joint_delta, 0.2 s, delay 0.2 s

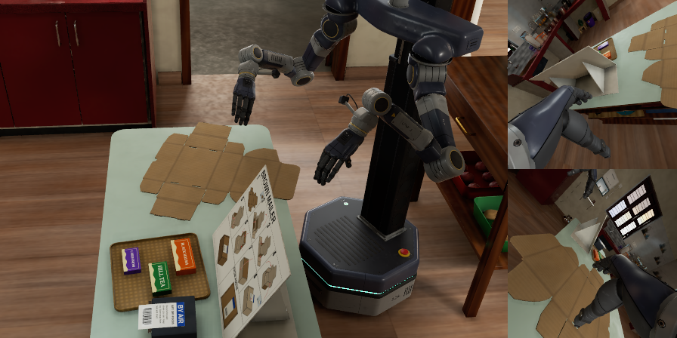R joints 74 33 -65 106 73 -71 -57, 488 -201 883, 39 17 -91, 45 82 35, 96, tips 15 -12 123, 21 106 124, 4 106 125, -13 107 122, -28 104 102. L joints 59 58 -56 112 46 -97 26, 487 273 963, 0 0 -100, -100 0 0, 96, tips 15 12 123, 21 -106 124, 4 -106 125, -13 -107 122, -28 -104 102. Torso joints 521. Base. Camera 1522 1309 2054, -47 -65 -60, -83 56 4

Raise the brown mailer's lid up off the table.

R570495404481550536535500t500500500r500500500 L501498498500498502499500 T501 B500500500
